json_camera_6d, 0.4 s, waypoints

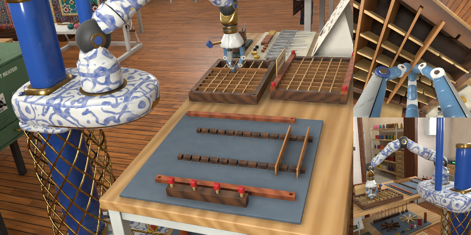R 233 -200 1776, 14 90 42, 38 -44 81, 0, tips 0 -11 146, 6 3 145, -5 3 146. Base. Camera 671, -12 -89 -44
{"arm": {"position": [0.233, -0.200, 1.776], "rotation": [-0.912, -0.043, 0.407, 0.383, -0.440, 0.812], "gripper": 0.000, "thumb": [0.000, -0.011, 0.146], "index": [0.006, 0.003, 0.145], "middle": [-0.005, 0.003, 0.146]}, "base": [0.000, 0.000, 0.000]}

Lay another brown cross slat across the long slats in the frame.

{"arm": {"position": [0.233, -0.197, 1.777], "rotation": [-0.912, -0.042, 0.408, 0.383, -0.442, 0.811], "gripper": 0.000, "thumb": [0.000, -0.007, 0.144], "index": [0.001, 0.000, 0.142], "middle": [0.000, 0.000, 0.143]}, "base": [0.000, 0.000, 0.000]}
